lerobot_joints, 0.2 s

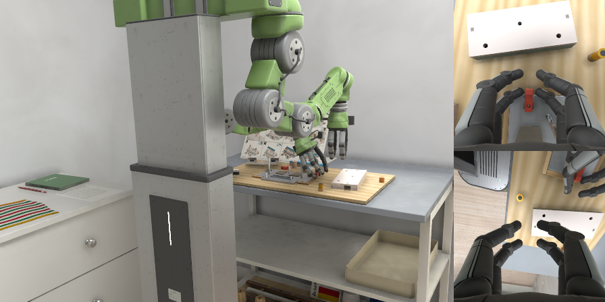R joints 4 -34 94 55 64 -153 46, 442 -226 144, 0 0 -100, 97 25 0, 25, tips 18 -20 147, 18 20 146, -18 20 146, -18 -20 146. L joints -23 4 57 33 56 -97 51, 535 -117 45, 4 -50 -86, -100 -1 -3, 20, tips 18 18 146, 18 -18 147, -18 -18 147, -18 19 147. Torso joints 708. Base. Camera -973 -782 485, 79 58 -21, 58 -81 -5
{"right_j1.pos": 4.4, "right_j2.pos": -34.1, "right_j3.pos": 94.0, "right_j4.pos": 54.8, "right_j5.pos": 64.4, "right_j6.pos": -153.0, "right_j7.pos": 45.7, "right_grip.pos": 19, "right_thumb_x.pos": 18.4, "right_thumb_y.pos": -20.2, "right_thumb_z.pos": 146.8, "right_index_x.pos": 18.4, "right_index_y.pos": 20.4, "right_index_z.pos": 146.3, "right_middle_x.pos": -18.4, "right_middle_y.pos": 20.3, "right_middle_z.pos": 146.3, "right_ring_x.pos": -18.4, "right_ring_y.pos": -20.4, "right_ring_z.pos": 146.3, "left_j1.pos": -22.9, "left_j2.pos": 3.9, "left_j3.pos": 57.0, "left_j4.pos": 33.5, "left_j5.pos": 56.4, "left_j6.pos": -96.6, "left_j7.pos": 51.3, "left_grip.pos": 16, "left_thumb_x.pos": 18.4, "left_thumb_y.pos": 18.0, "left_thumb_z.pos": 146.5, "left_index_x.pos": 18.4, "left_index_y.pos": -17.8, "left_index_z.pos": 146.6, "left_middle_x.pos": -18.4, "left_middle_y.pos": -17.5, "left_middle_z.pos": 146.5, "left_ring_x.pos": -18.4, "left_ring_y.pos": 18.9, "left_ring_z.pos": 146.9, "t1.pos": 707.8, "forward.pos": 0.0, "left.pos": 0.0, "turn_left.pos": 0.0}

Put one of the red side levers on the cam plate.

{"right_j1.pos": 4.4, "right_j2.pos": -34.2, "right_j3.pos": 94.1, "right_j4.pos": 54.8, "right_j5.pos": 64.4, "right_j6.pos": -153.0, "right_j7.pos": 45.7, "right_grip.pos": 20, "right_thumb_x.pos": 18.4, "right_thumb_y.pos": -20.4, "right_thumb_z.pos": 146.8, "right_index_x.pos": 18.4, "right_index_y.pos": 20.7, "right_index_z.pos": 146.4, "right_middle_x.pos": -18.4, "right_middle_y.pos": 20.7, "right_middle_z.pos": 146.4, "right_ring_x.pos": -18.4, "right_ring_y.pos": -20.7, "right_ring_z.pos": 146.3, "left_j1.pos": -22.5, "left_j2.pos": 3.3, "left_j3.pos": 58.3, "left_j4.pos": 33.8, "left_j5.pos": 56.9, "left_j6.pos": -97.3, "left_j7.pos": 52.5, "left_grip.pos": 18, "left_thumb_x.pos": 18.4, "left_thumb_y.pos": 20.0, "left_thumb_z.pos": 146.5, "left_index_x.pos": 18.4, "left_index_y.pos": -20.8, "left_index_z.pos": 146.6, "left_middle_x.pos": -18.4, "left_middle_y.pos": -20.5, "left_middle_z.pos": 146.5, "left_ring_x.pos": -18.4, "left_ring_y.pos": 21.9, "left_ring_z.pos": 146.9, "t1.pos": 707.8, "forward.pos": -0.1, "left.pos": 0.0, "turn_left.pos": 0.0}
